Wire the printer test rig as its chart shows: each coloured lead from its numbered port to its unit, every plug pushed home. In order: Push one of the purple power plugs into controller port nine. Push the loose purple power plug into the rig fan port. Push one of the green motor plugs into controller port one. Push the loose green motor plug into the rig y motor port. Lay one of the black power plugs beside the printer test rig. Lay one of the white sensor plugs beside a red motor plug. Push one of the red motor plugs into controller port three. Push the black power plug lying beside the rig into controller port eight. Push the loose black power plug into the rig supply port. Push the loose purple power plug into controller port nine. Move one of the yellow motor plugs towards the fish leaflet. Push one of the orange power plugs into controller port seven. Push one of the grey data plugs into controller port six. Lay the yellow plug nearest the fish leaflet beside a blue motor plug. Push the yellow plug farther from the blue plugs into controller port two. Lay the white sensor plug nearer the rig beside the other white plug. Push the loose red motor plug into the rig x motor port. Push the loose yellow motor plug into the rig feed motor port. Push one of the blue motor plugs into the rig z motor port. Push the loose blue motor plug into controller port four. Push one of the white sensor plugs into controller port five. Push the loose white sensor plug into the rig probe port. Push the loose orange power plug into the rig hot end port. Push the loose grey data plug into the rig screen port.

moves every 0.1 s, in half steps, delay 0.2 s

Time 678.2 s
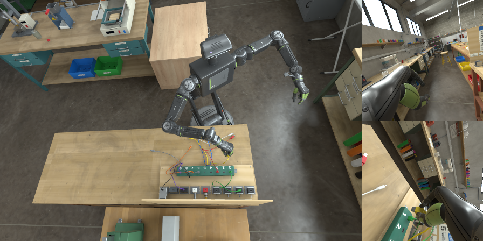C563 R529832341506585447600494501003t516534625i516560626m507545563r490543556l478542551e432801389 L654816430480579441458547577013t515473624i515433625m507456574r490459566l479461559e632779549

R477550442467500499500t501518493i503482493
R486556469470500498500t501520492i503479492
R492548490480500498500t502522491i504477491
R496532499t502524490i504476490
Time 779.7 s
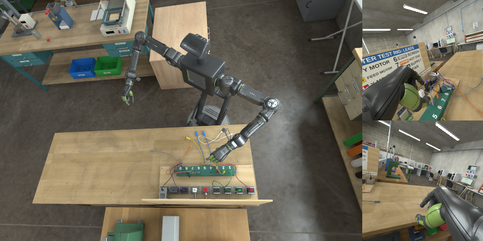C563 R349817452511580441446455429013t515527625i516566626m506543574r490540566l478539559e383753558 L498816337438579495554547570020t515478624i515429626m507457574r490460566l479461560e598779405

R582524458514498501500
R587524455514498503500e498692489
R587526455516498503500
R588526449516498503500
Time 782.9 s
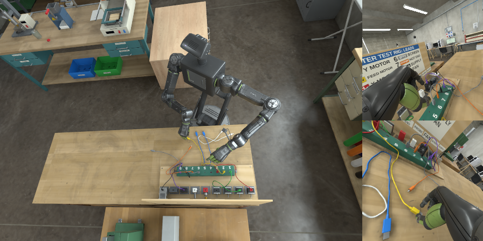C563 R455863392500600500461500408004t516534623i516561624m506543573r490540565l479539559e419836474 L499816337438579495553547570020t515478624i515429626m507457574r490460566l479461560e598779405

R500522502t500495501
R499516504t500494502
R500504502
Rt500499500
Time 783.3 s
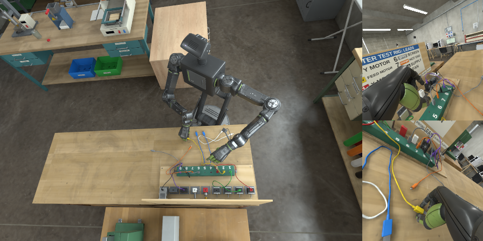C563 R455868391500600500461500408008t515530624i515563625m506543574r490540566l479539560e419837475 L499816337438579495553547570020t515478624i515429626m507457574r490460566l479461560e598779405

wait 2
Rt500505500i500496500
hold
Ri500496500
Rt500504500i501495500
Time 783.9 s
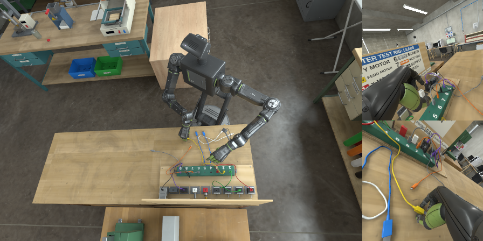C563 R455868391500600500461500408007t515531624i515563625m506543574r490540566l479539560e419837475 L499816337438579495553547570020t515478624i515429626m507457574r490460566l479461560e598779405

Rt500504500i501495500
Rt500504500i501494500
Rt500502499i501495499
Rt500509497i501489496m500500498r500500498l500500498
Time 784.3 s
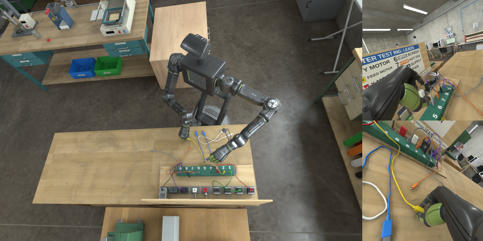C563 R455868391500600499461499408001t515535625i516560626m506543574r490540566l479539560e419837475 L499816337438579495554547570020t515478624i515429626m507457574r490460566l479461560e598779405

Rt501515494i502484493m500500497r500500497
Rt502517494i503483493m500500497l501500497
Rt502518494m500500497r500500497
Rt502517494m500500497r500500497l501500498
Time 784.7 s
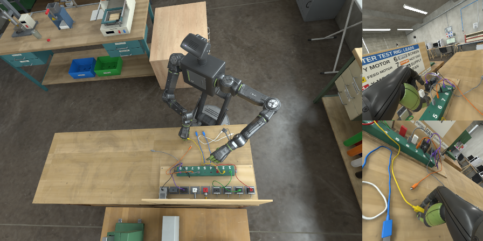C563 R455868391500600500461500408000t515536624i516558625m506543571r490540564l479539558e419837475 L499816337438579495553547570020t515478624i515429626m507457574r490460566l479461560e598779405

Rm500500497r500500497l500500498
Rm500500497r500500497l500500498
hold
Rm500500497r500501497l500501498
hold
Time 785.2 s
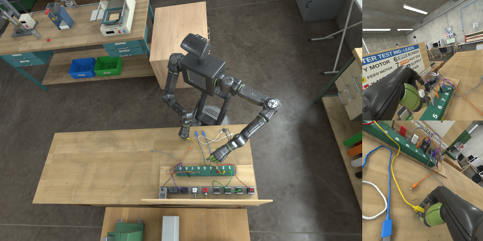C563 R455868391500600500461500408000t515537624i516558625m506544567r490540559l479540554e419837475 L499816337438579495553547570020t515478624i515429626m507457574r490460566l479461560e598779405

Rm500500497l500501498
R501498504
R501492504m500501498r499501499l500501498
R500484502
R500476500
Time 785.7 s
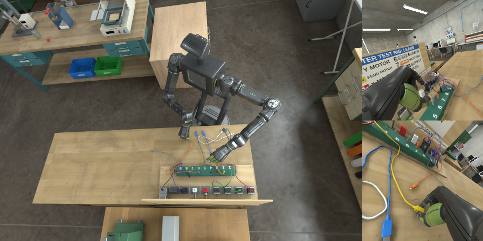C563 R455868392500600500461500408000t515537624i517558625m506544564r490541557l479541552e419837475 L499816337438579495553547570020t515478624i515429626m507457574r490460566l479461560e598779405

R500468502r500502499
R500460502
R500466502
R500482502
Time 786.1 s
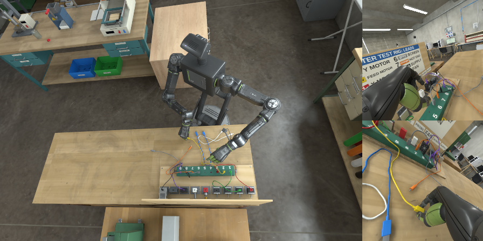C563 R455864391500600500461500408000t515537624i517558625m506545563r490542556l478542551e419836474 L499816337438579495553547570020t515478624i515429626m507457574r490460566l479461560e598779405

hold
hold
hold
hold
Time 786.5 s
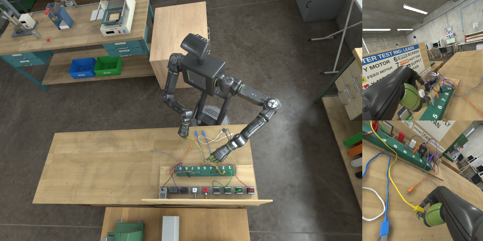C563 R455860391500600500461500408000t515537624i517558625m506545563r490543556l478542551e419835473 L499816337438579495553547570020t515478624i515429626m507457574r490460566l479461560e598779405

R504494501498502491500t503519492i503480492e496498499 Lt500495500i500505500
R508490500495506485500t503521491i503479491 L497498505
R508488500490510478500t503522491i503478490 L490506520506500499500t500498500i500503500
R508488502490514471500 L480516539513502497500t501491498i501509498m500500499r500500499l500500499
R506490501488514469500 L467528561519504496500t500496499i500505499m499500500r499500500l501500500
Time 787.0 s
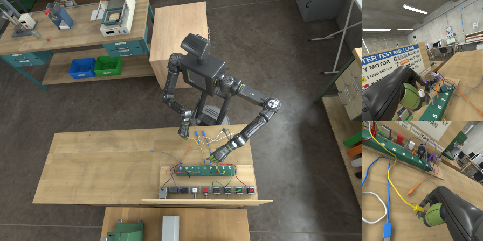C563 R457858391510599496458501409000t516537624i517558626m506545563r490543556l478542551e419836474 L498817338438579496554545571014t515474624i515433626m507457574r490460566l479461560e598779405

R506490501486514470500 L456538575524504495500t501491498i501510498m500500498r500500498l500499498
R508490500486516470500 L452544582526504495500t499503501i499495501m500500501r500500501l500500501
R508490500486516470500 L452544584527504496500i499494501r500500501l500500501
R510490500483516472500 L452544584527502496500
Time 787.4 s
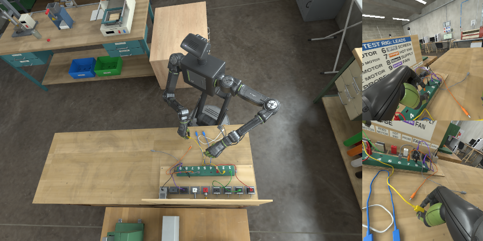C563 R459857390529595486450503414000t516537624i516558625m506545563r490543556l478542551e420840478 L491824351441580509557533575003t516467623i516441624m506457572r490460565l479461558e597779404

R510492502483516472500 L454544584527500496500
R510490502481514474500 L454546584527500496500t500501500
R508492502481514474500 L453546580527502496500
R510492502484514478500e515516526 L454546564527500496500
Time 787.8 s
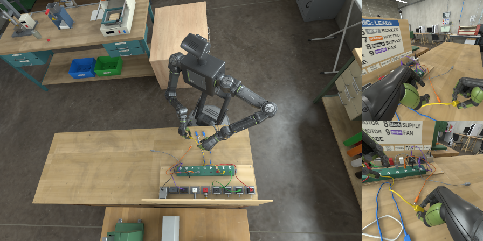C563 R462854389547583469440505420000t516537624i516558625m506545563r490543556l478542551e424847487 L480835371444578528559513580012t515472624i515434625m507457574r490460566l479461560e592781398

R510492500489510483500e513510515 L460542547525500497500
L467534530516500499500
R502496500496502497500 L476524519
L487512512
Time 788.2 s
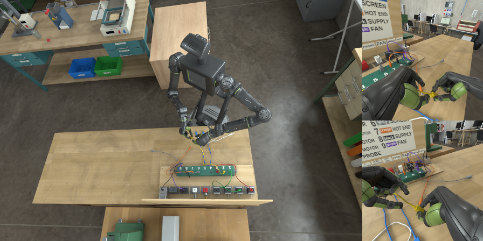C563 R464853388554574460435506424000t516537624i516558625m506545563r490543556l478542551e427849491 L472844382446573542559498581012t515472624i515434625m507457574r490460566l479461560e584785391

R501496504500500500500
L499496504
hold
hold
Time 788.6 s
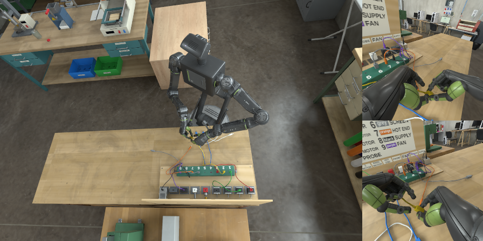C563 R465853388554573459435506424000t516537624i516558625m506545563r490543556l478542551e427849492 L470846384446573542559498581012t515472624i515434625m507457574r490460566l479461560e583787390

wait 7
L499506504503498496500
L497514504507498495500e489498492
L492518507509500496500e484500489
L490516508509500496500e484502489
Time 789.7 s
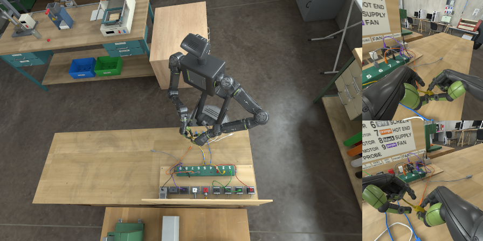C563 R465853388554573459435506424000t516537624i516558625m506545563r490543556l478542551e427849491 L470847384447573543558495581012t515472624i515434625m507457574r490460566l479461560e582787389

L489512512
L490508510
L494504509
L497500505m499500501
